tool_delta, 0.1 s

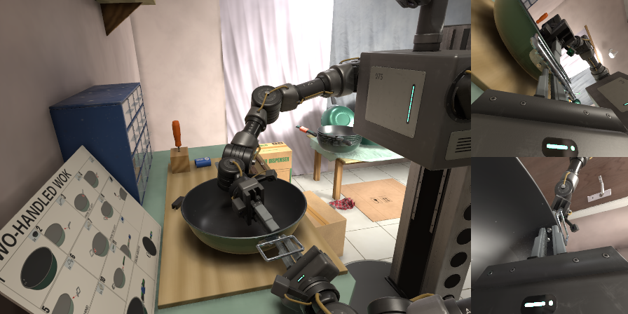R 64 389 537, 45 28 -85, -1 -95 -32, 12. L 84 402 508, -28 -8 96, 71 -69 15, 7. Base. Camera 475, -2 36 93, 100 5 0

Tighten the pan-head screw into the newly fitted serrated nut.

R501500503500500493500 L500500500500500500493
